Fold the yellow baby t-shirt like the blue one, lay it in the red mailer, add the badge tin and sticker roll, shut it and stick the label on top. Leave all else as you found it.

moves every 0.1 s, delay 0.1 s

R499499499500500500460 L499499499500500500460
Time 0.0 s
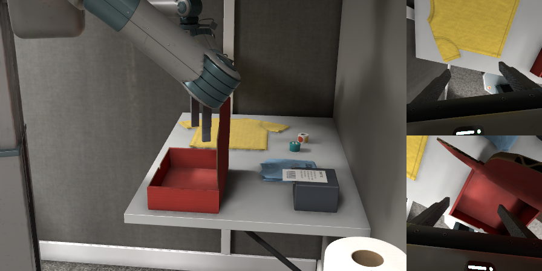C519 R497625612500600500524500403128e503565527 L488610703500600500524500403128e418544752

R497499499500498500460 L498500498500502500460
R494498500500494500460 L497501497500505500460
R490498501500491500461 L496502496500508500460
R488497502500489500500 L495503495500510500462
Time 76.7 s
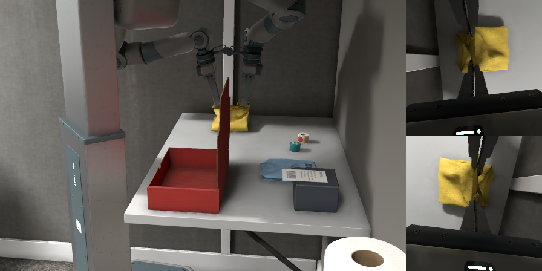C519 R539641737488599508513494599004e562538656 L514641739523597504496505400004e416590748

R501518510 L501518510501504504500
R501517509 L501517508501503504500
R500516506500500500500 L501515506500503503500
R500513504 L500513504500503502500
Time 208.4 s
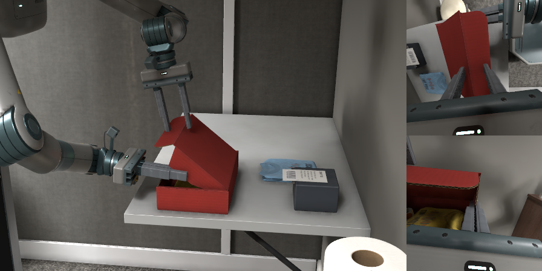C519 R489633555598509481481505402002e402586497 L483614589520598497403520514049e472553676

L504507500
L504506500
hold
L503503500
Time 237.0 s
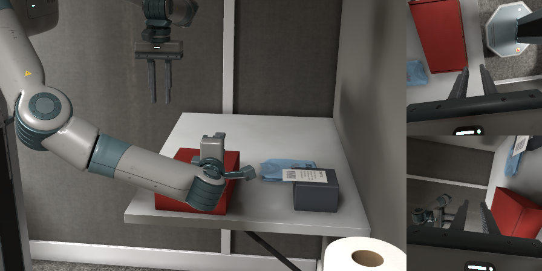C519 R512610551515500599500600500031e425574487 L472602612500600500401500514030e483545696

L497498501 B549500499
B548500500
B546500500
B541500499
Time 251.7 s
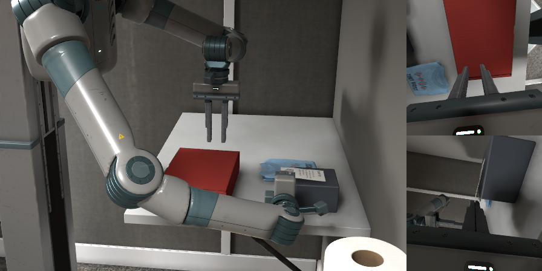C519 R552637565514500599500600500000e463605488 L509629607500600500401500515030e521572690

R496494501
R496494501
R497495501
hold
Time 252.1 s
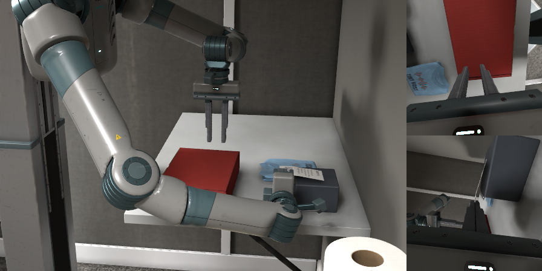C519 R551635565514500599500600500000e462605486 L509629607500600500401500515030e521572690

hold
hold
hold
hold
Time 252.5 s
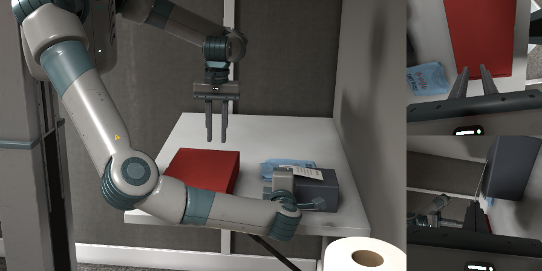C519 R551635565514500599500600500000e462605486 L509629607500600500401500515030e521572690

R499499501
hold
hold
R498496501
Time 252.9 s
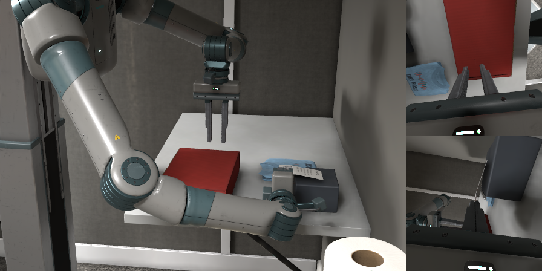C519 R551635565514500599500600500000e462605486 L509629607500600500401500515030e521572690

R496493501
R494491501
R492490501
R491489502
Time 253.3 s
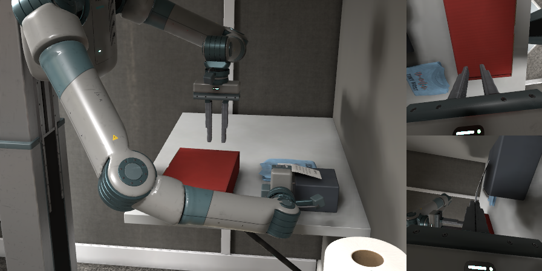C519 R550633565514500599500600500000e461605485 L509629607500600500401500515030e521572690

R489488503
R488488503
R486488503
R483490503500500500500
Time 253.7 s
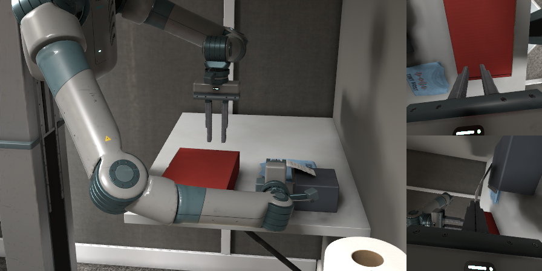C519 R546629566514500599500600500000e457605481 L509629607500600500401500515030e521572690

R481491504
R477492504
R474493506
R469493506500501500500e476499485
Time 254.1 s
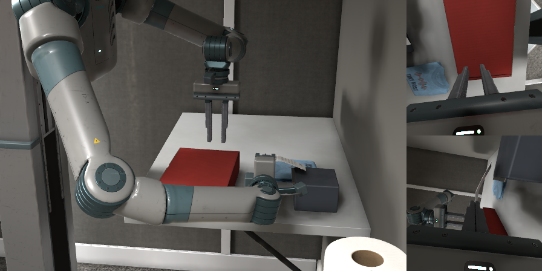C519 R539626567515500599500600500000e451605477 L509629607500600500401500515030e521572690

R465494508e473498485
R461494508500501500500e470498485
R459495509e470499487
R459496509
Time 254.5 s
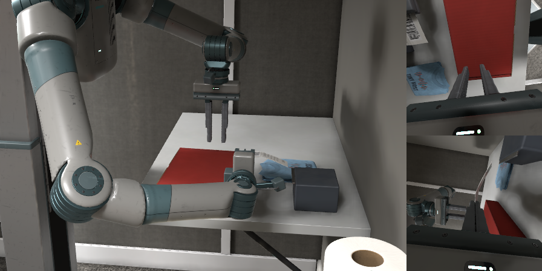C519 R527624569516501599500600499000e441604472 L509629607500600500401500515030e521572690

R460497509500501500500
R462498508
R463499508
R465499507
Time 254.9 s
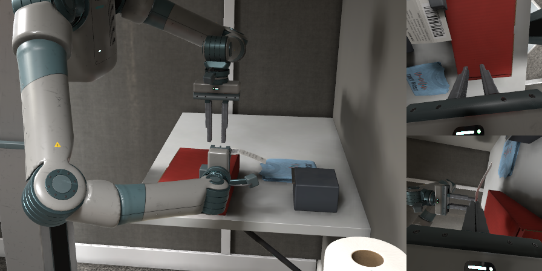C519 R513624572517501599500600499000e430604467 L509629607500600500401500515030e521572690

R467500507501500500500e478497494
R469500507
R470501507
R471501506
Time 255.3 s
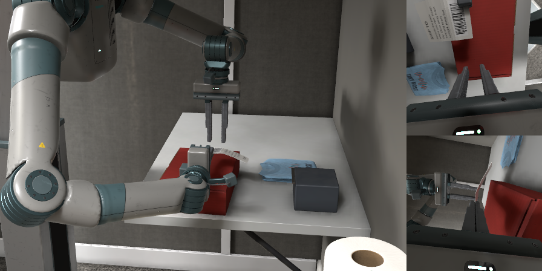C519 R502624575518500598499600500000e421603465 L509629607500600500401500515030e521572690

R473501506
R475501505500501500500
R477502505
R479502505
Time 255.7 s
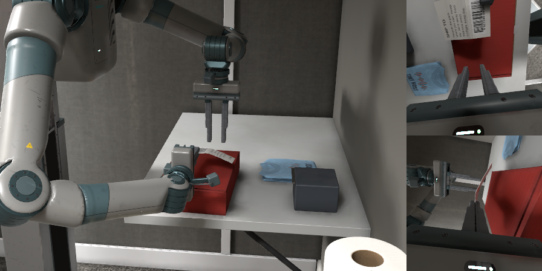C519 R492625576519500598499600500000e412602464 L509629607500600500401500515030e521572690

R480501505
R483502504
R485502503
R490501503
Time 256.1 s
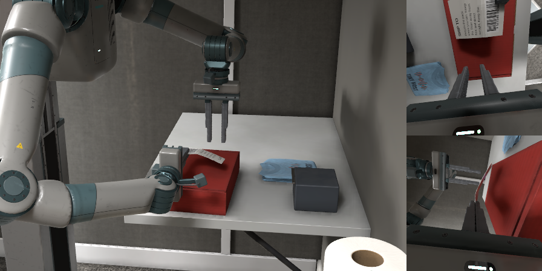C519 R486626578519500598499600500000e408602463 L509629607500600500401500515030e521572690

R494500502
hold
hold
hold
R499501500 L501499495
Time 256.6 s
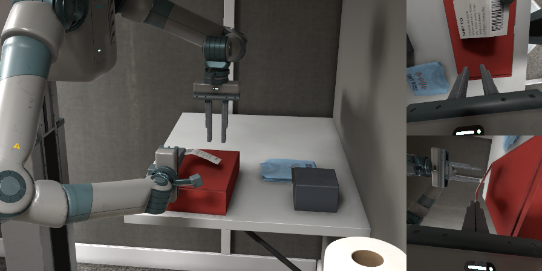C519 R485626578519500598499600500000e407601463 L509629607500600500401500515030e521572690

R499502500 L502498489500501500500
R499504501 L504498483
R499505501 L505498480500501500500
R499506501e502502501 L505498477500501500500
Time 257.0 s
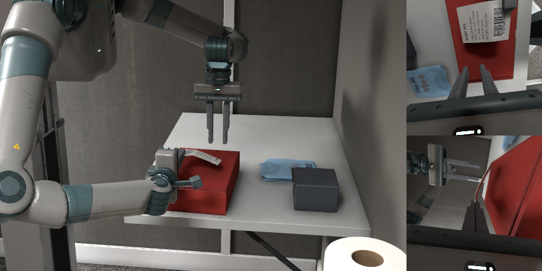C519 R485627578518500598499600500000e406602464 L510629603500600500401500515030e522572687

R499506501 L505498476500502500500
R499507501499501499500 L505498474
R499507501 L504499474500502500500
R499507500 L503500474
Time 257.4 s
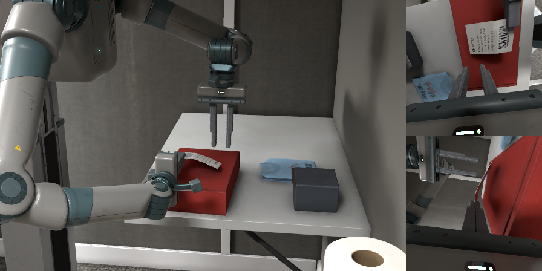C519 R484630578519500598500600500000e407603464 L512629594500600500401500517030e524572678

R499507500 L502500476500502499500
R499507501 L502502477
R499507501 L502505479
R499507501 L501507481
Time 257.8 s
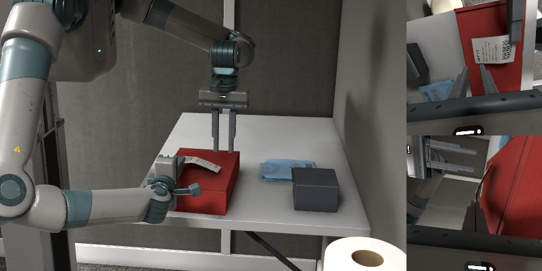C519 R484632578519500598500600500000e406604465 L513629585500600501402500519030e526572669

R499506501 L500508483
R499505501 L499508486
R499504501 L499507489
L499505494
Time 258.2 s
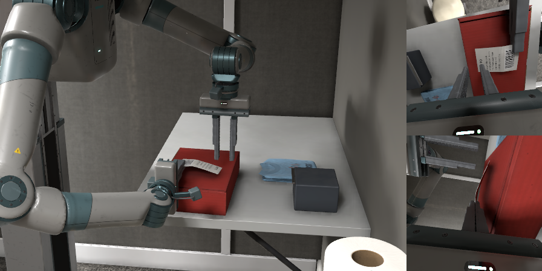C519 R484635578519500598500600500000e405605467 L514633578500600501402500519030e525574661

hold
L499500500
hold
hold
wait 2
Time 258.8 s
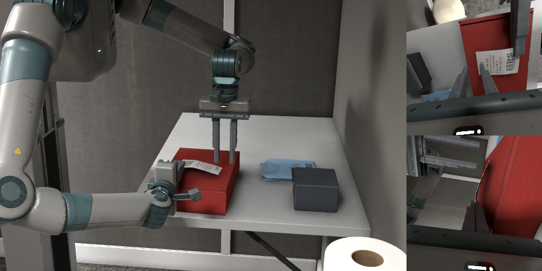C519 R484635578519500598500600499000e405605467 L514633577500600500402500519030e525575661

L500499502
hold
hold
hold
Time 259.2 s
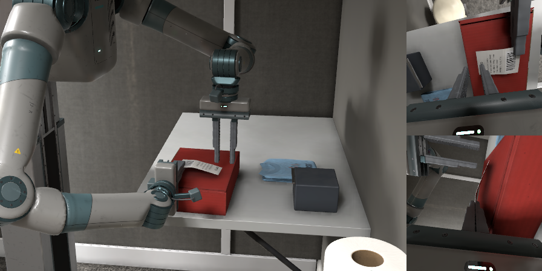C519 R484635578519501598500600499000e405605467 L514633577500600500402500519030e525575661

hold
L499501501
L500503501
L500505501
L500505502499499500500
L500506502
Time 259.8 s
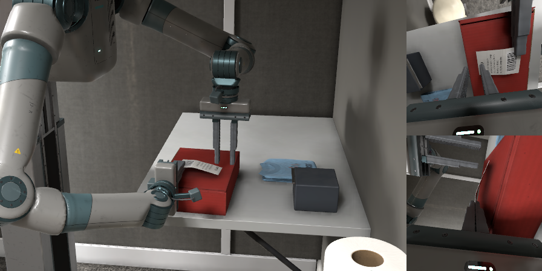C519 R484635578519501598500600499000e405605467 L514635577500600500402500519030e525575661

L500506502
L500506501
L499506501
L499506501
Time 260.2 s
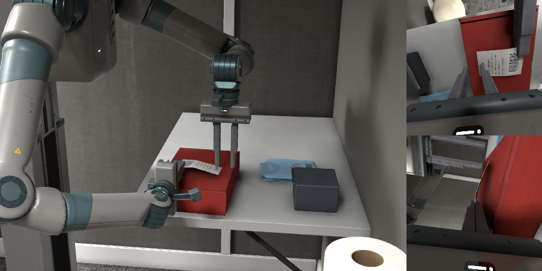C519 R484635578519501598500600499000e405605467 L514637578500600500402500518030e524576662

L499506501
L500506501
L500506501
L500505501
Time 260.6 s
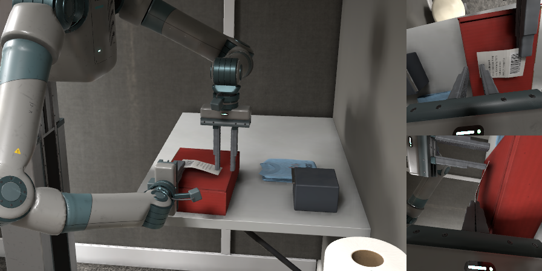C519 R484635578519501598500600499000e405605467 L514639578500600500402500519030e524578662

L499503501500500500500
hold
hold
hold
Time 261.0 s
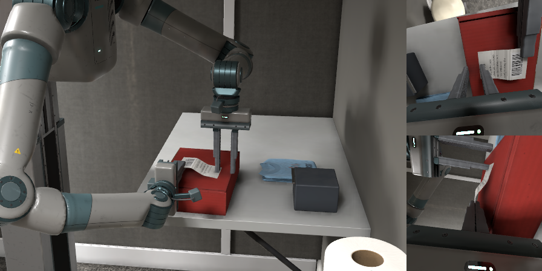C519 R484635578520501598500600499000e405605467 L514641578500600500402500518030e523578662

R499498501 L500500501
R499497501500499499513 L500501501
R499496501
R499497501
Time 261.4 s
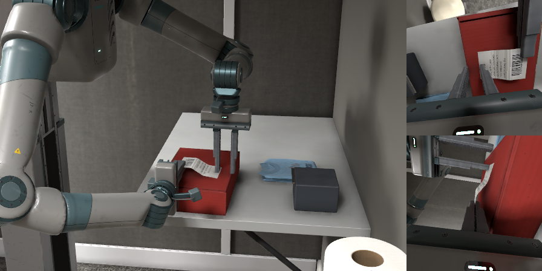C519 R484635578519500598500600499013e405605467 L514641578500600500402500518030e523578662

R499498501500500500500
hold
hold
hold
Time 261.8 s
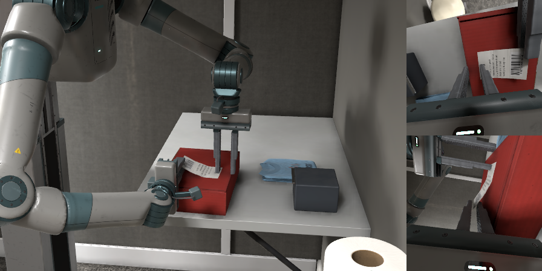C519 R484634578519500598501600500013e406605467 L514641578500600500402500518030e523578662

R499499499 L499500501
R498499497 L499501501
R496499494
R495499492
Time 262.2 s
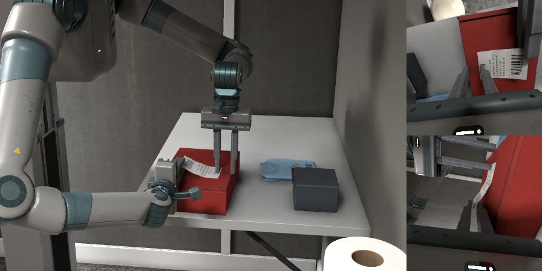C519 R484634577519500598501600500013e405604466 L514641578500600500402500518030e523578662

R495499489 L499502501
R495498486
R495498483500500501500
R495498481e495490490
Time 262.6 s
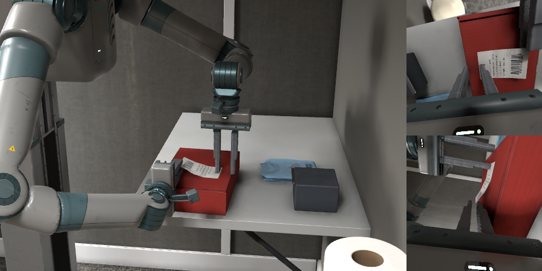C519 R483634573519500598501600500013e403603465 L514641578500600500402500518030e523578662

R495498479e495489490
R496497476e495487489
R495495472e494485488
R494492468
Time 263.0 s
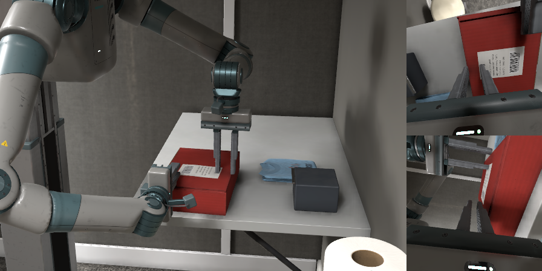C519 R481634566519501598500600500013e401598461 L514641578500600500402500518030e523578662

R494490466e487486490
R495489466501500500537e485488493
R495489469501500500500e485491496
R495490471e486493497
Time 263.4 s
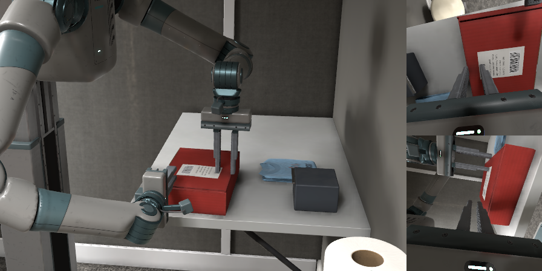C519 R479630552519500598499600500040e395592456 L514641578500600500402500518030e523578662

R496491475e489493497
R496493478
R497493482
R497495486e495496498
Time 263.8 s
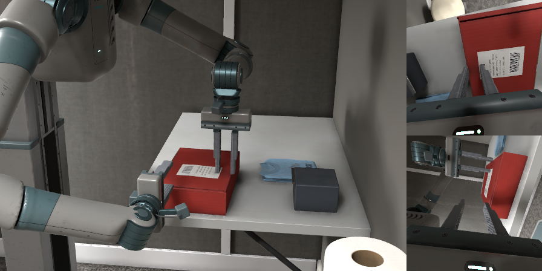C519 R478628543519500598500600500050e392589455 L514641578500600500402500518030e523578662

R498496491e496499500
hold
hold
hold
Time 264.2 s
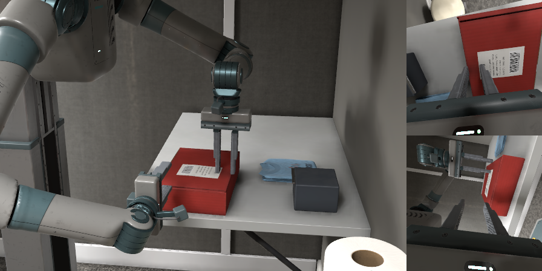C519 R477627540519500598500600500050e391588455 L514641578500600500402500518030e523579662

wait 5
L499501501
L499499501
L499498501
L498497501
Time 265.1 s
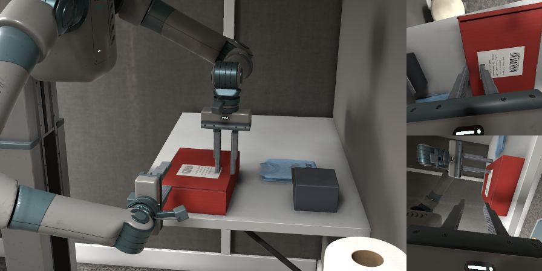C519 R477627540519500598500600500050e391588455 L514641578500600500402500519030e523578662

R499499502 L496495501
L492495501
L485495501
L478496501
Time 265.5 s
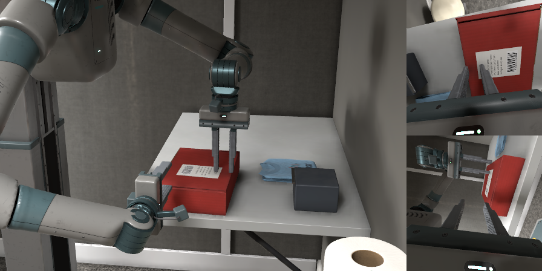C519 R477627540519500598500600500050e391588455 L512640578500600500402500518030e523579662

L474498501
L474501501
L478503502
L484505502
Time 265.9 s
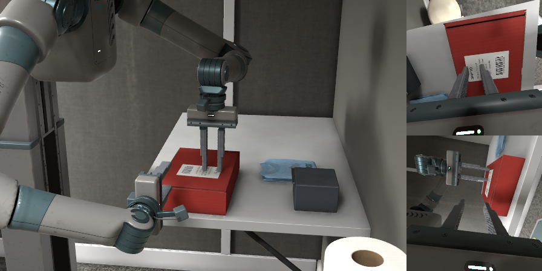C519 R477627540519500598500600500050e391588455 L504640578500600500402500519030e522580661

L492505501
L496505501
L498505501
L499506501
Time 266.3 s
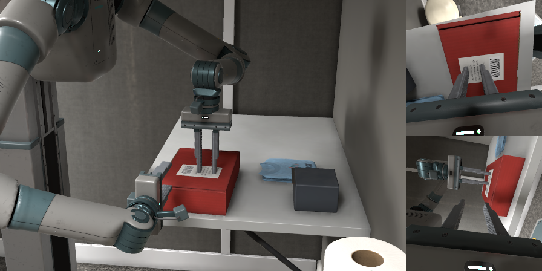C519 R477627540519500598500600500050e391588455 L502641578500600500402500518029e521582660

L499505501
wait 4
L499503501
L499502501500501500500
L498501501
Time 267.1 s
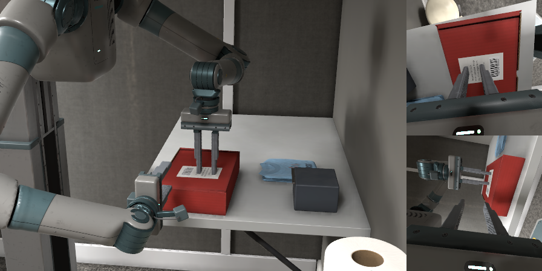C519 R477627540519500598500600500050e391588455 L502642578501600500402501518029e521583660

L498500501
L496499502500500500500
L492497502500500499500
L487496504
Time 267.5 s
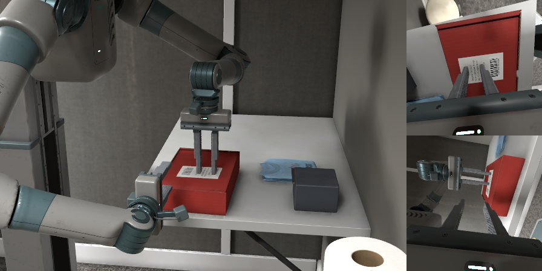C519 R478627540519500598500600500050e391588455 L501642578501600500402501519030e521583660

L482496505
L479499506
L479501506e501498497
L483503505e505492497
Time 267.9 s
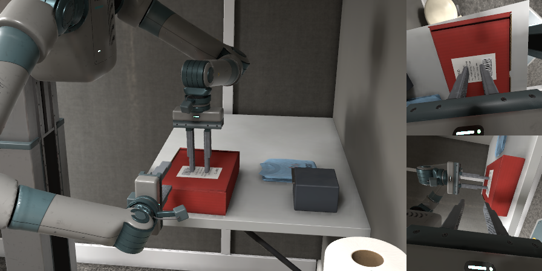C519 R477627540519500598500600500050e391588455 L496641579502600500402502519030e520584660

L488504504e506490497
L493505503
L496504502
L498505502
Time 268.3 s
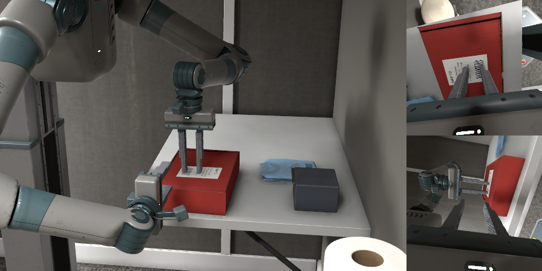C519 R477627540519500598500600500050e391588455 L492642580503600500402503519029e522581659

L498507502
hold
hold
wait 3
R500499501500500500540 L498505502
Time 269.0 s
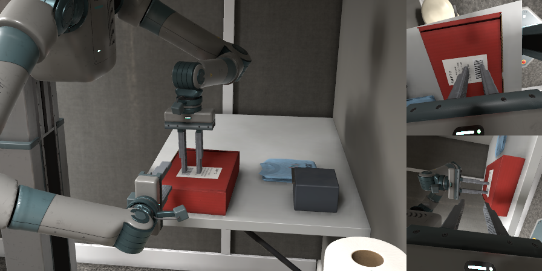C519 R477627540519500598500600500050e391589455 L492642580503600499402503519029e522581659

R500499501500500500540 L498503502
R499499501500500500540 L498501502501500501500
R499499501500500500540 L498498502
R499499501500500500538 L499494502
